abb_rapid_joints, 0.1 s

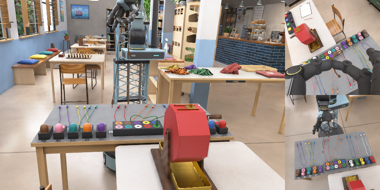R joints 5 1 -18 114 4 30 106, 663 -243 618, 54 -19 -82, -61 -77 -22, 0, tips 0 -12 158, 30 94 177, 0 7 161, -30 95 176. Torso joints 641. Base. Camera 1984 -549 614, -91 29 -31, 30 95 4
MoveAbsJ [4.9,1.4,-18.1,113.5,4.4,30.2,106.1], vmax, fine, tool0;
g_MoveTo 0.0;
Set_thumb [0.0,-12.2,157.8];
Set_index [30.3,94.4,176.6];
Set_middle [0.0,6.9,160.6];
Set_ring [-30.3,94.6,176.3];
Set_torso [641.2];
Set_base [0.0,0.0,0.0];

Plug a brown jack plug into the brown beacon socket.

MoveAbsJ [4.9,1.4,-18.1,113.5,4.5,30.2,106.0], vmax, fine, tool0;
Set_thumb [0.0,-5.4,154.0];
Set_index [30.3,94.3,176.7];
Set_middle [0.0,-4.3,153.6];
Set_ring [-30.3,95.5,176.4];
